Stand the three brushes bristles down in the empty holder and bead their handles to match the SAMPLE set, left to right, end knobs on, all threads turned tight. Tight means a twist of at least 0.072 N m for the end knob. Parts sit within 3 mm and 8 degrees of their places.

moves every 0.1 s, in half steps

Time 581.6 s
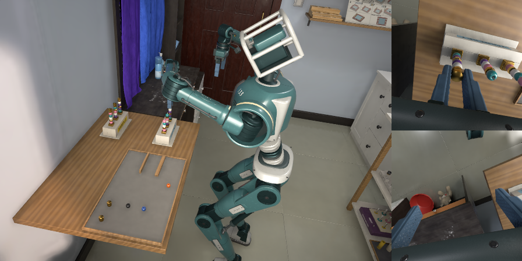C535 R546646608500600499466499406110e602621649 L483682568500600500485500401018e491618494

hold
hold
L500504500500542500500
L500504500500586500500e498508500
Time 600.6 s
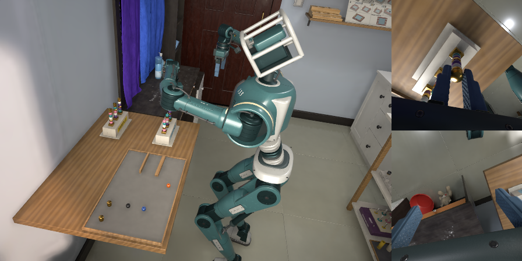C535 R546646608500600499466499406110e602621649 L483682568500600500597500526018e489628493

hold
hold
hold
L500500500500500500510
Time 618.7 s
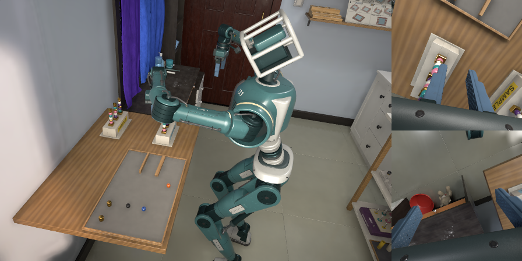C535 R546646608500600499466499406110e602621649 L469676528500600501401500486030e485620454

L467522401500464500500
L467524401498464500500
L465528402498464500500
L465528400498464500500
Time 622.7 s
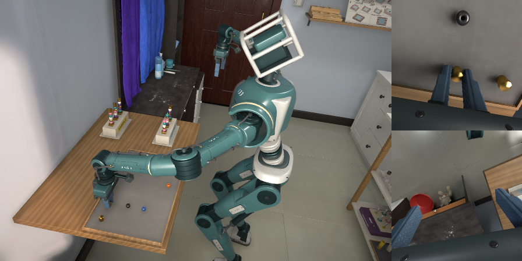C535 R546646608500600499466499406110e602621649 L437714429500600500484500401018e506638410

L509446525
L521444554
L530458581
L534460596
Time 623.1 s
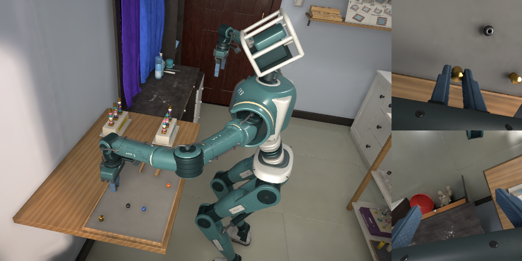C535 R546646608500600499466499406110e602620649 L441703443500600500484500401018e507634408

L537462600500500500500
L537462598e482478520
L535464598e475480527
L535462600e474482532
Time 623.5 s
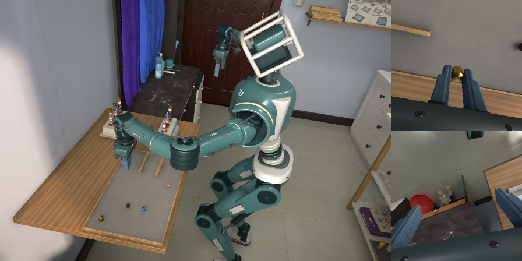C535 R546646608500600499466499406110e602621649 L449694465499600500484500401018e504631412

L537464600500500498500
L537464598
L535462598
L535464598
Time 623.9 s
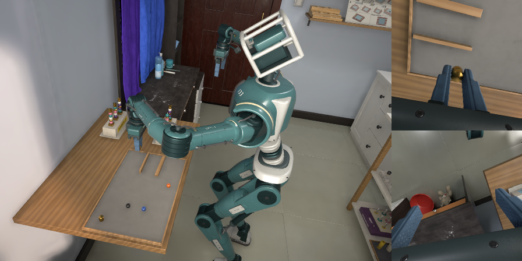C535 R546646608500600499466499406110e602621649 L457686487500600500484500401018e497627422

L535464598e469474558
L537464598e470470566
L535466600e473474570
L535472600e474478580
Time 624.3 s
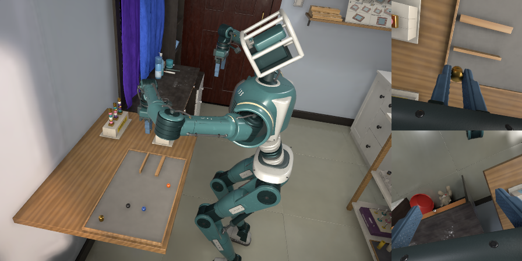C535 R546646608500600499466499406110e602621649 L464679509500600500484500401018e490621436

L535474600500500500500
L537478602
L537484604
L537492604
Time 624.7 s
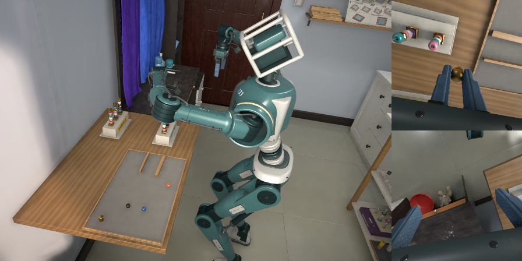C535 R546646608500600499466499406110e602621649 L472675531500600499484499401018e486618455

L535496600e498490595
L532498591e505488584
L528500577
L521502556
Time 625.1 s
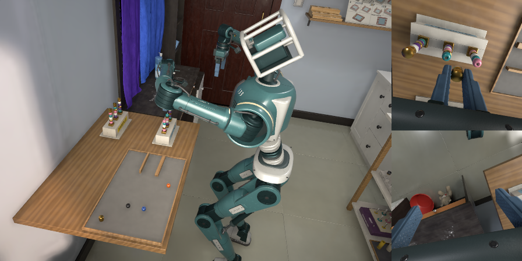C535 R546646608500600499466499406110e602621649 L479674550500600500484500401018e486616474

L513502537
L506500517
hold
L500500500
hold
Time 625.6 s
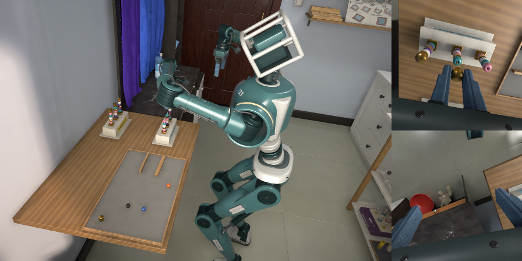C535 R546646608500600499466499406110e602621649 L480674553500600500484500401018e487617479

L500502500
L500514500
L500524498
L500526498
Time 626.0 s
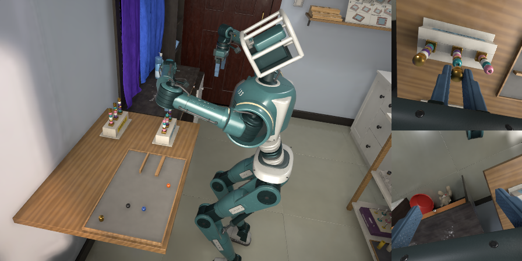C535 R546646608500600499466499406110e602621649 L480678553500600500484500401018e486618479

L500520500
L500514500
L500512500
L500512500
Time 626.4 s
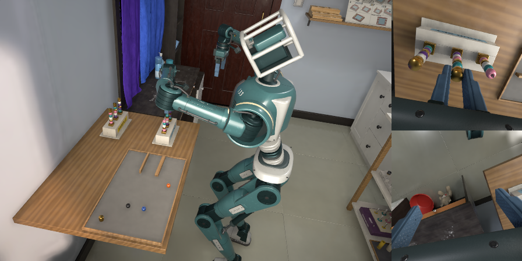C535 R546646608500600499466499406110e602621649 L480681553500600500484500401018e486620479

L500512500
hold
hold
hold
L500504500500542500500
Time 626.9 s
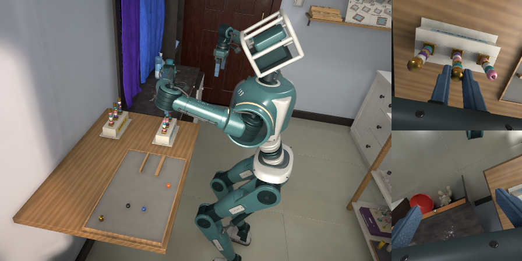C535 R546646608500600499466499406110e602621649 L480682553500600500484500401018e486621479

L500504500500586500500e498508502
L500504500500604500500
L500504500500606500500e498510500
L500504500500604500500
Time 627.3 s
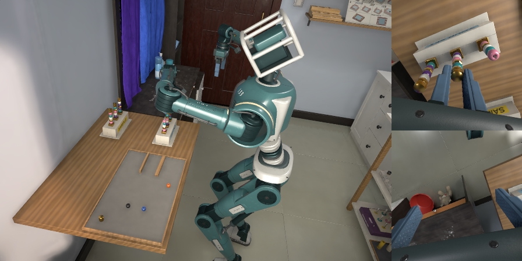C535 R546646608500600499466499406110e602621649 L480682553500600501424500435018e485623478

L500504500500604500500e498510502
L500504500500606500500
L500504500500606498500e498510502
L500504500500604498500
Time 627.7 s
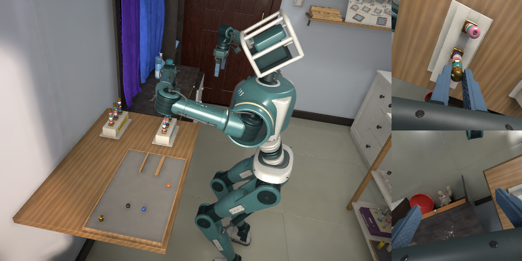C535 R546646608500600499466499406110e602621649 L480682554500600501400500507018e485625478

L500504500500604500500
L502504500500606500500e500506498
L500504500500606500500
L500504500500604500500
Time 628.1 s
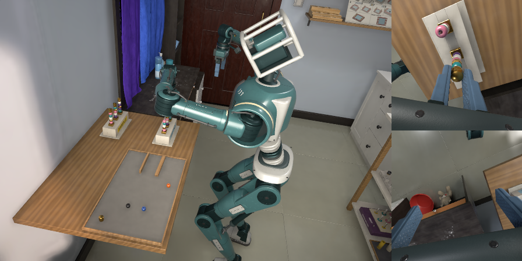C535 R546646608500600499466499406110e602621649 L480682553500600500434500575018e485626479

L500504498500604498500e500504498
L500504498500606498500
L500504498500606500500
L500504498502606500500
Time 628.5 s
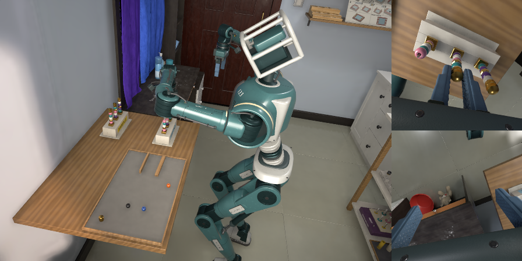C535 R546646608500600499466499406110e601621649 L481682553500600500506500600018e485628478

L500504498500604498500e500504496
L500504500500604498500
L500504500500606500500
L498504498500606500500e500502498
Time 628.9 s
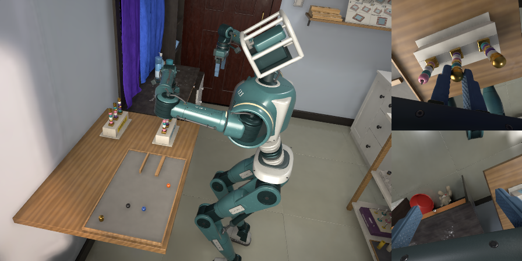C535 R546646608500600499466499406110e601621649 L481682553500600500574500567018e484629478

L498504498500598498500
L500504500500562498500
L500504500
hold
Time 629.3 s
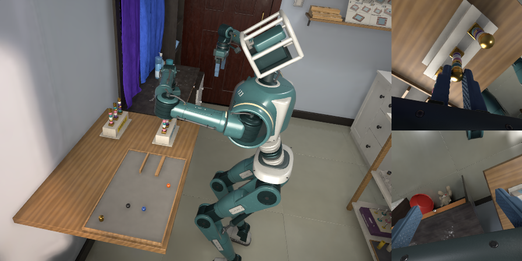C535 R546646608500600499466499406110e601621649 L480682553500600500596500526018e484629478

hold
L500504500500500500510
L500504500500500500507
hold
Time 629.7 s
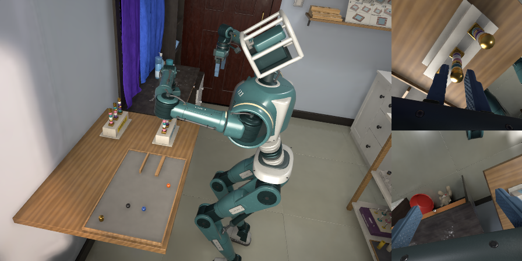C535 R546646608500600499466499406110e601621649 L480682553500600499597500526025e484629478

hold
L500498500500478500500
L500498500500436500500
L500500500500406500500e500494498
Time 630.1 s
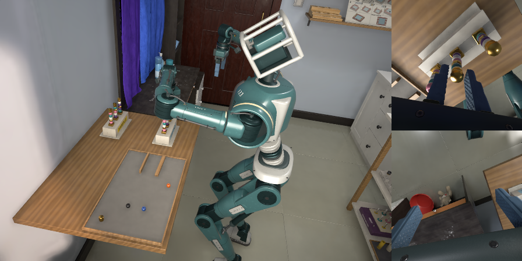C535 R546646608500600499466499406110e601621649 L480682553500600500584500555025e484630478

L500500500500396500500
L500500500500396502500
L500502500498396500500e500496502
L500500500498396500500
